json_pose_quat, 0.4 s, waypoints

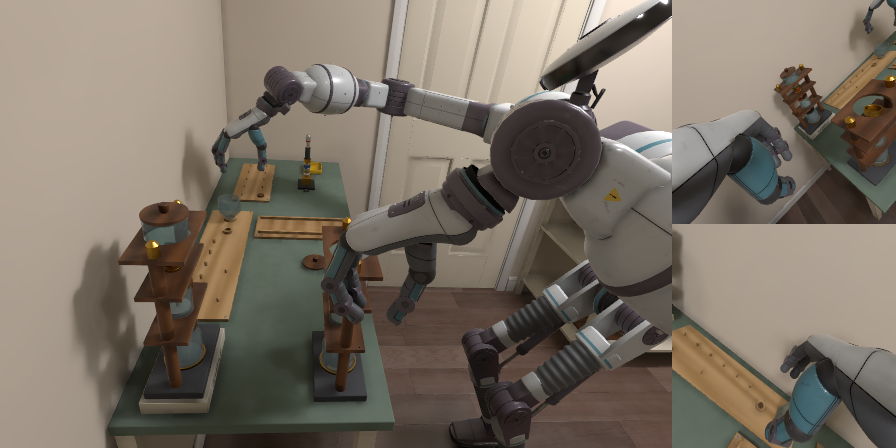R 907 -274 238, 0 0 -100, 99 13 0, 84, tips 21 6 153, 34 110 154, 9 110 154. L 645 471 358, 1 2 -100, -97 25 0, 25, tips 21 -35 153, 34 -81 155, 8 -81 154. Base. Camera 745 845 679, -10 -87 -49, -99 7 8
{"right": {"position": [0.907, -0.274, 0.238], "rotation": [0.002, 0.660, 0.751, -0.001], "gripper": 0.084, "thumb": [0.021, 0.006, 0.153], "index": [0.034, 0.110, 0.154], "middle": [0.009, 0.110, 0.154]}, "left": {"position": [0.645, 0.471, 0.358], "rotation": [0.007, -0.613, 0.790, 0.004], "gripper": 0.025, "thumb": [0.021, -0.035, 0.153], "index": [0.034, -0.081, 0.155], "middle": [0.008, -0.081, 0.154]}, "base": [0.000, 0.000, 0.000]}

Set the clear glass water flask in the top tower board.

{"right": {"position": [0.966, -0.374, 0.114], "rotation": [0.004, 0.686, 0.727, -0.003], "index": [0.034, 0.111, 0.154], "middle": [0.009, 0.111, 0.154]}, "left": {"rotation": [0.007, -0.613, 0.790, 0.005], "thumb": [0.021, -0.034, 0.153]}}
